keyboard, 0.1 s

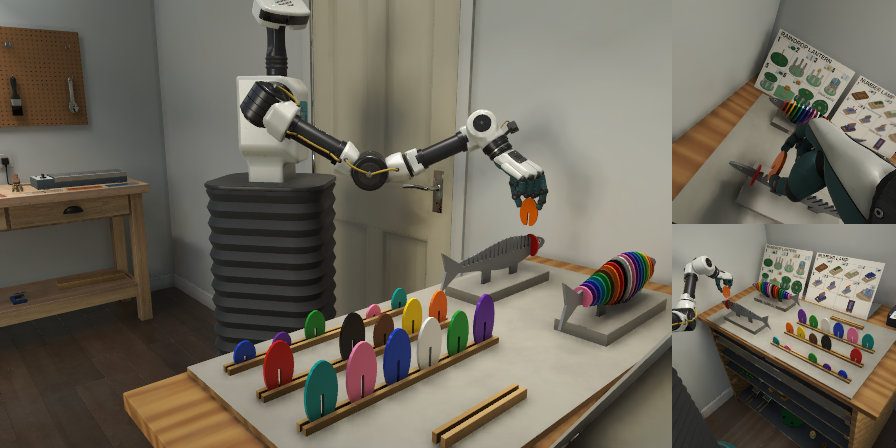R 473 234 1266, 19 98 11, 62 -3 -78, 23, tips 15 21 124, 15 73 126, 6 45 63, -10 42 56, -22 42 51. Base. Camera 439, 0 22 98, 100 1 0

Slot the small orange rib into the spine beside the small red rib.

> f11 w1 x15
